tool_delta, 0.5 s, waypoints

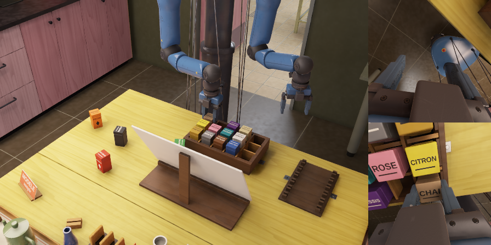R 115 987 1367, 0 100 0, -84 0 54, 43. L 482 946 1361, 0 100 0, -100 0 7, 94. Base. Camera 1074, 0 60 80, 100 0 0

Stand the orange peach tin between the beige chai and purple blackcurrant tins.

R500500501500500500515 L500500500 B500500500
